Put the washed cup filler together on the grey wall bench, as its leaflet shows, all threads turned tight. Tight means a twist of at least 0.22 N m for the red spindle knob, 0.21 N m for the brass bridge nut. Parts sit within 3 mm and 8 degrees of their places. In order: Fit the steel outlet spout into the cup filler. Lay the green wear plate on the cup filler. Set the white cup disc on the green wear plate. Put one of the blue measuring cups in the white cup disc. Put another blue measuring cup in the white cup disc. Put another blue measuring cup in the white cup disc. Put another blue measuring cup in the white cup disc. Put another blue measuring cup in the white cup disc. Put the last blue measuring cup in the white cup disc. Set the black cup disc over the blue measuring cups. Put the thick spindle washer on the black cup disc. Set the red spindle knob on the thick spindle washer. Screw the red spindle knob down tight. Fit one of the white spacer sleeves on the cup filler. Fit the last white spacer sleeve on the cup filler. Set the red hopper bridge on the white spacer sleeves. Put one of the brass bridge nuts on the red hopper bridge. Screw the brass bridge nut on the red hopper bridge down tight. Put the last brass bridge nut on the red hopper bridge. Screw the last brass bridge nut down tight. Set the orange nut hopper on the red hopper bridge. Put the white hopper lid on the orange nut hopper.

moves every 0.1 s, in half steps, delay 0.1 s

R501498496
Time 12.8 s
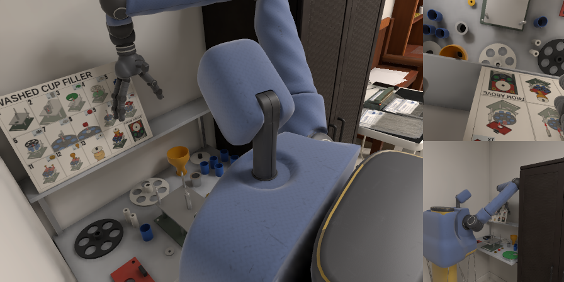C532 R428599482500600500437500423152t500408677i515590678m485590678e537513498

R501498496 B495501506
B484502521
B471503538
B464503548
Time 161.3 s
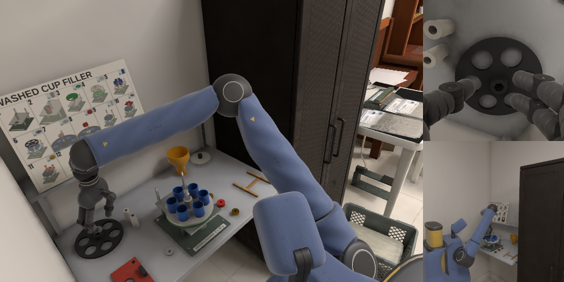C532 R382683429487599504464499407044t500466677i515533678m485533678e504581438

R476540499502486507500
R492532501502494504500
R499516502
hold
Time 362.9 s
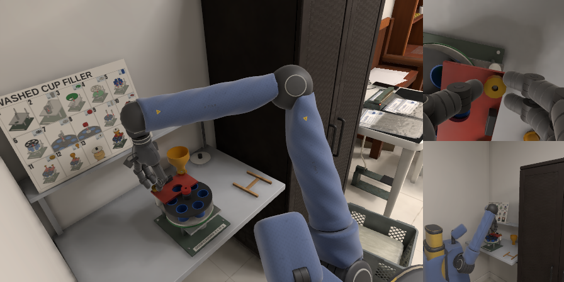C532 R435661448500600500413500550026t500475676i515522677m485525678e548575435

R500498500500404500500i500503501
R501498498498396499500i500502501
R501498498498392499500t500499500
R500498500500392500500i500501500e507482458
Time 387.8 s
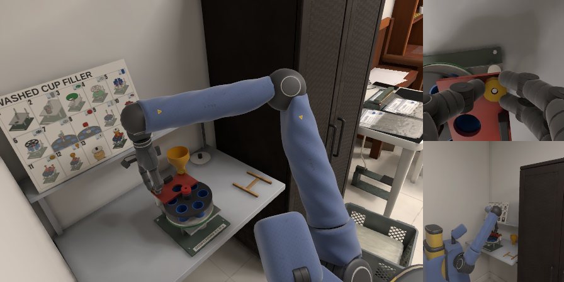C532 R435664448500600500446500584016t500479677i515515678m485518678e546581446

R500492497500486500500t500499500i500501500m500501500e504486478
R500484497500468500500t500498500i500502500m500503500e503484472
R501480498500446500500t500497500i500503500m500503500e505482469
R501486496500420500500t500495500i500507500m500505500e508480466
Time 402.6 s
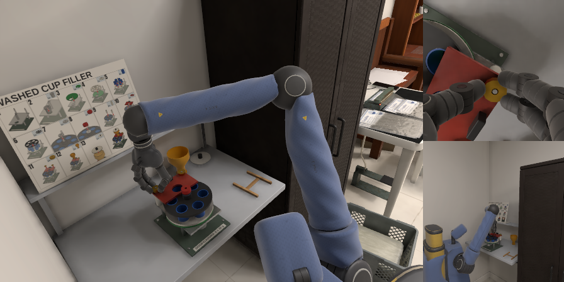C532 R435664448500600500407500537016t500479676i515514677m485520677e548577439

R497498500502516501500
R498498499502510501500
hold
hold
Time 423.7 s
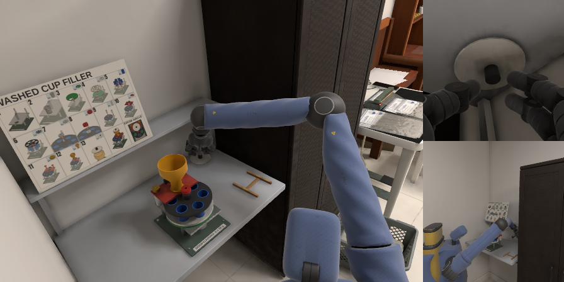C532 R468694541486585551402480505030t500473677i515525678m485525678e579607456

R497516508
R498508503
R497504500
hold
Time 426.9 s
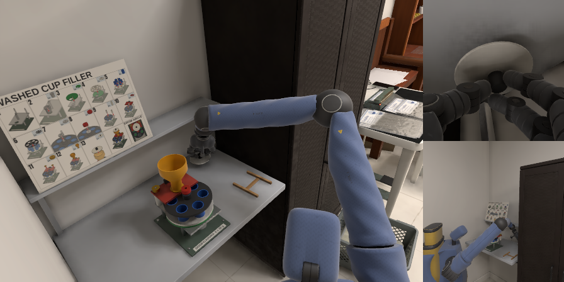C532 R471690531482585550402480498003t500487676i515521678m485504675e588602453

R526482395498482499500t500515493i500482493m500497499e564476478
R527484393498482499500e564478478
R525488402498484499500t500515493i500481492e557484480
R521492411498486499500m500499500e552488484
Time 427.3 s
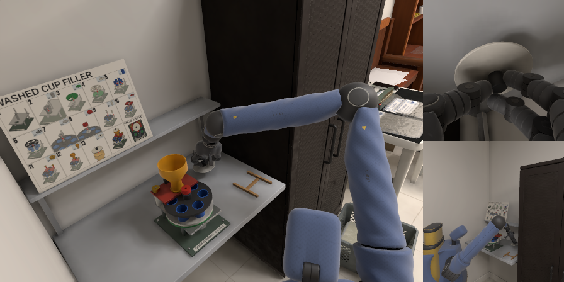C532 R477687509476585547403481485002t500487675i515521678m485503675e602596447

R516504425498486499500e543496492
R513516442498486499500e534502501
R507524463498488499500
R502526484
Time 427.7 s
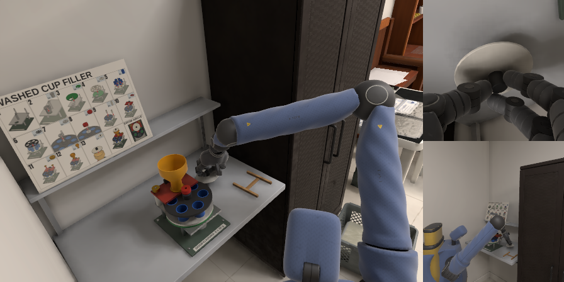C532 R480690496472585545405481476002t500487675i515521678m485503675e609595446

R498520496499498502500t500513494i500482493m500502501
Rt500510496i500484494m500504502
hold
hold
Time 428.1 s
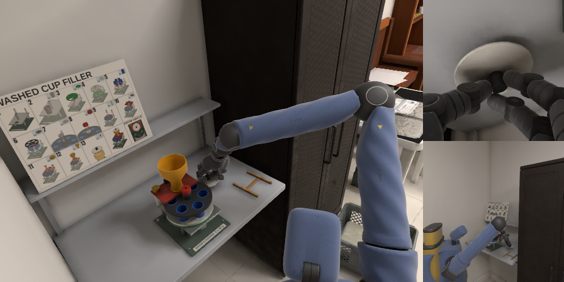C532 R480693496471585544405480475003t500487676i515521678m485503676e610597447

hold
R500500497
R502504497499500504500
R507508498501500508500
R508508499501500508500
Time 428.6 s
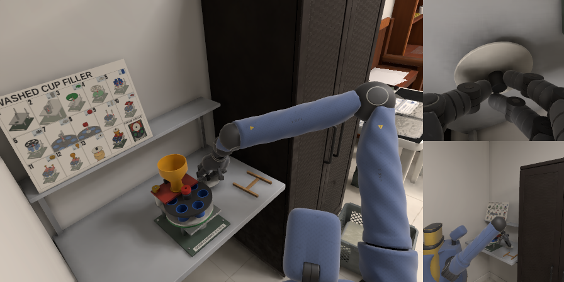C532 R481694496469584544406478475003t500487676i515521678m485504676e613599449

R504506498501500508500t500513494i500482493m500500501
R501508498t500515493i500480492m500499500
R500508500
R498510499t500516493i500479492m500499500
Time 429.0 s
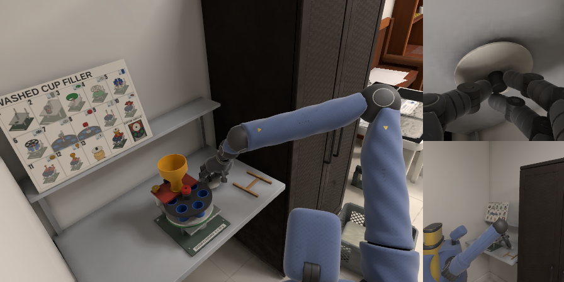C532 R482696496465582545407474475003t500487676i515521678m485504676e616601450

R498510496
R500508497e500502503
R498498499e502504504
hold
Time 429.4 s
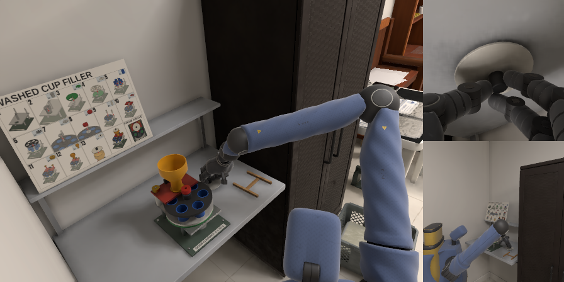C532 R482698496465582545407474475002t500488676i515521678m485504677e616601451

R498498499
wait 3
Rt500514493i500480492
Rt500506497i500491497
Rt500499500i500501500m500501500
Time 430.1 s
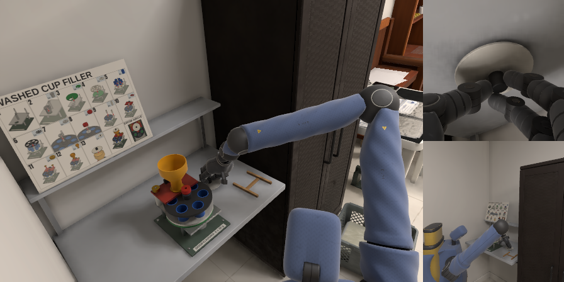C532 R482698496465582545407474475003t500487676i515521678m485504677e616602451

Rt500498500i500502500m500502500
Rt500497500i500503500m500504500
Rt500496500i500503500m500505500
Rt500489500i500509499m500518501
Rt500486500m500522501
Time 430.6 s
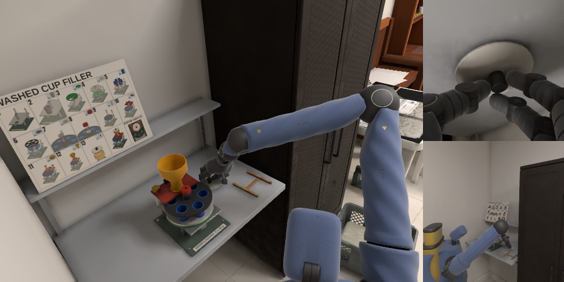C532 R482698496465582545407474475010t500484675i515525679m485508676e616602451

Rt500485501i500504499m500516501
Rt500487502i500498500m500507501
Rt500489502i500494500m500501501
Rt500491502
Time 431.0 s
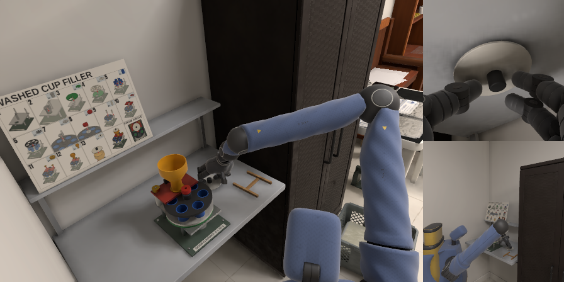C532 R482697496465582545407474475032t500473675i515530678m485526678e616601451

Rt500492502
Rt500493503
hold
Rt500494503
Rt500495503
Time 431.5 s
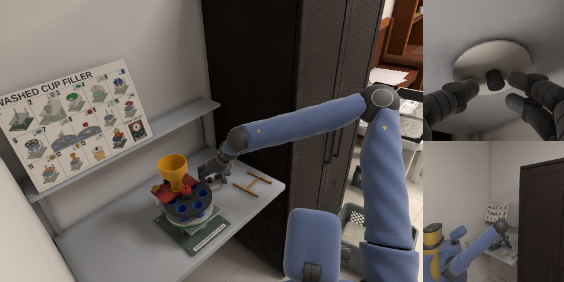C532 R482697496466582545407475475032t500471676i515525678m485526678e616601451

hold
hold
R501492496498500499500t500495502
R504474491495498496500t500496502
R504460491492494491500t500499500
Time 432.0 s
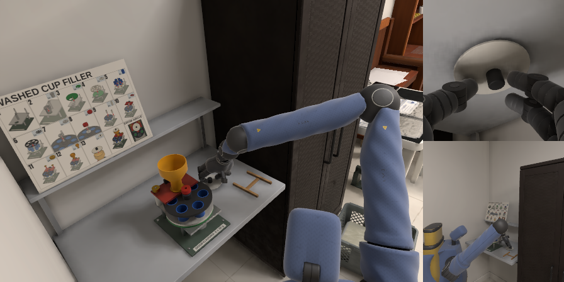C532 R482695495467584544406476475036t500467679i515525678m485526678e616600449

R500456493486492482500t500504498
R495468496481490476500t500505498
R489480502479486472500t500504499e432480487
R488492503476486472500e421482489
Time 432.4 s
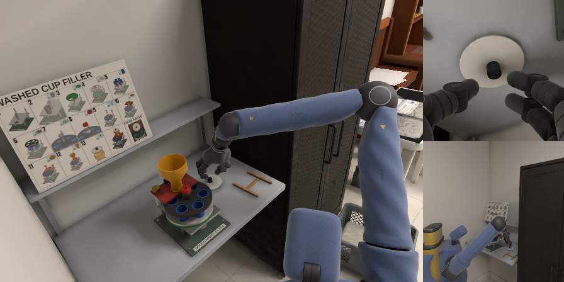C532 R482688495478593530406487469031t500472677i515525678m485526678e607596446

R488496503477488473500
R490500503481488479500
R492502501483490482500
R496508502486494485500
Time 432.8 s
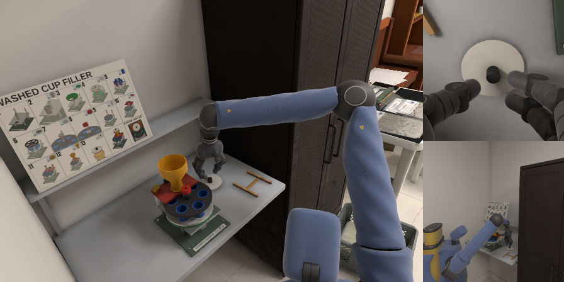C532 R481689495492599513408497462030t500473677i515525678m485526678e592594444

R496512502490494490500
R497510500
hold
R498498496501500498500
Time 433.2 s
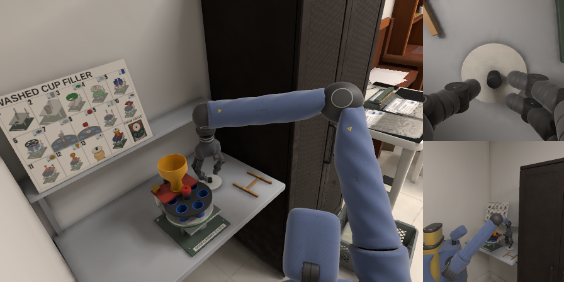C532 R481691495496600508409499459030t500473677i515525678m485526678e587594445

hold
hold
R499510502
R500526503
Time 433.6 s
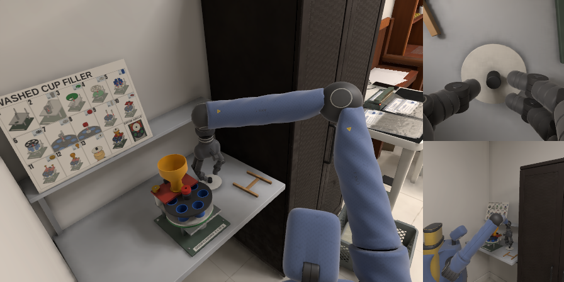C532 R481692495496600508409500459030t500473677i515525678m485526678e586594445

R502534501
R500530500
R498520499
R497510498
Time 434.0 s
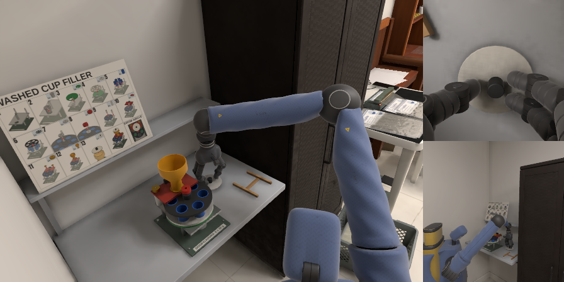C532 R481698496496600508409500459030t500473677i515525678m485526678e587598448

hold
R500502497i500501501
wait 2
Rt500506500i500497501m500495500
hold
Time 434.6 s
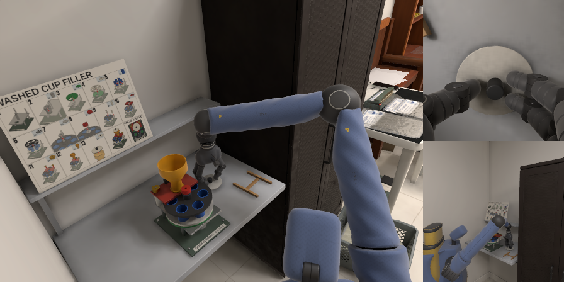C532 R481698496496600508409500459028t500474677i515524677m485525678e587598449

Rt500506500i500496501m500495500
Rt500506500i500496500m500495500
Rt500506500i500495500m500495500
Rt500500499i500495500m500495500
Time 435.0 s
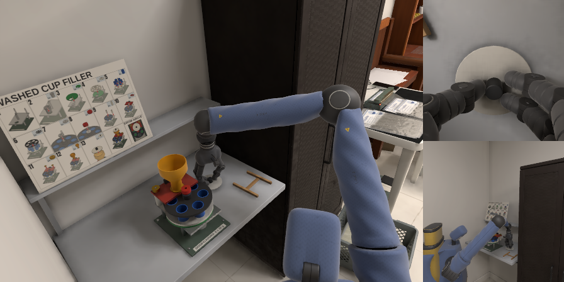C532 R481698496496600508409500460017t500481677i515521678m485518678e587598449

Rt500499499m500495500
Ri500496501m500499500
Ri500496501
Ri500496500
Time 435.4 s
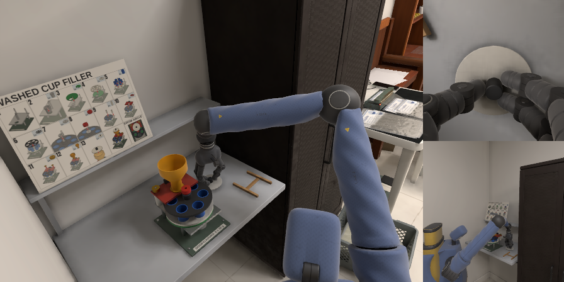C532 R481698496496600508409500459015t500479677i515517678m485516678e587598449

Ri500495500
Ri500495500
hold
Ri500496500
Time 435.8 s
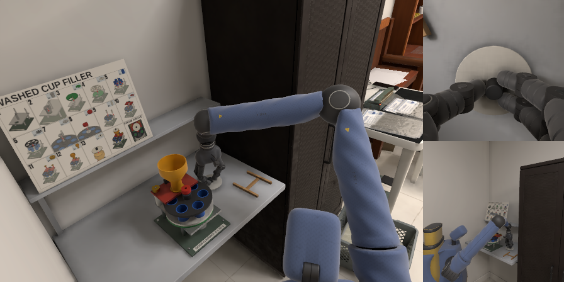C532 R481698496496600508409500459013t500479677i515512678m485516678e587598449

Ri500499500m500498499
Rt500508497i500495498m500493497
Rt500514494i500491496m500489495
Rt500517493i500488495m500487495
hold
Ri500491497
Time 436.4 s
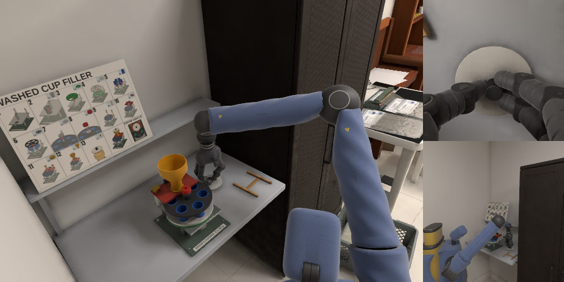C532 R481699496496600508409500459008t500481675i515509676m485514677e587598449

R498500499
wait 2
R501482496498494499500
R500460493498486499500e497480478
R497438490500476500500e496468465
R495422486497470500500e493466460
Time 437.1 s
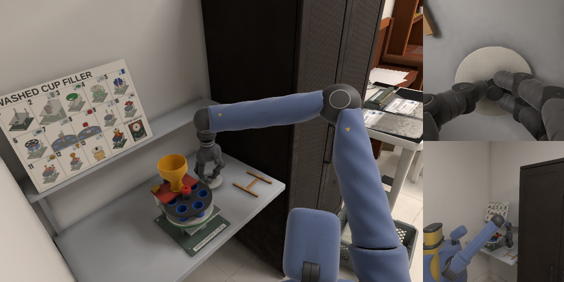C532 R481693495496600507412500453008t500482675i515509677m485514677e587594444

R490408483497466500500e487462450
R487396480497466500500e478458442
R483388475497466500500e470454433
R483388472497466500500e462454427
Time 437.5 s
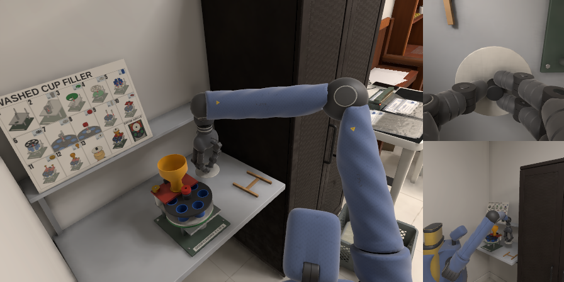C532 R479672491494600504427498432008t500482675i515509677m485515677e583584431

R481388469497466500500e456458422
R478388466499466502500e448460416
R473392460499464502500e444464411
R470394453499464502500
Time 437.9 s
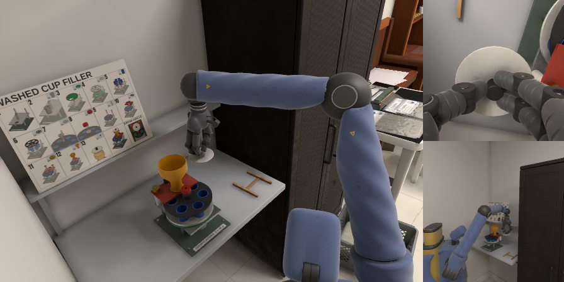C532 R475648484492600500448496415008t500482675i515509677m485515677e573575412

R463404443500462500500
R457418431502460501500
R451438421502460501500
R451456419502460501500
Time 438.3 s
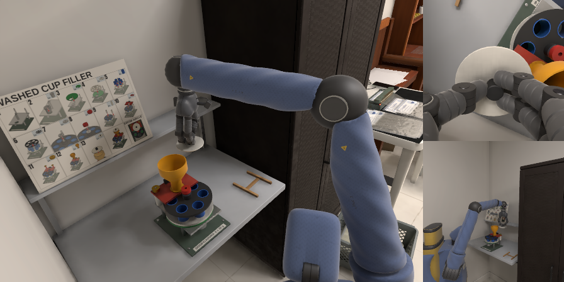C532 R466628471491600498475496403008t500482675i515509677m485515677e562569393

R451478421502462501500
R458492429503464502500
R467506443503464502500
R479516462503468502500
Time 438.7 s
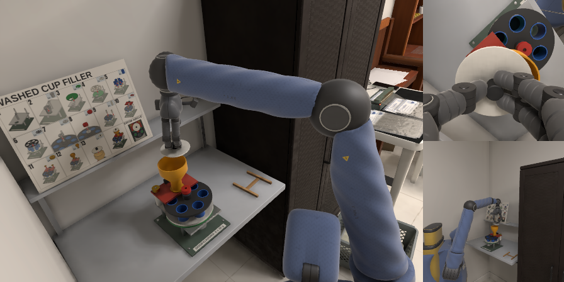C532 R456624454491600498505499400008t500482675i515509677m485515677e561568386

R488524479502476501500
R496522492502486501500
R498514496500494500500
hold
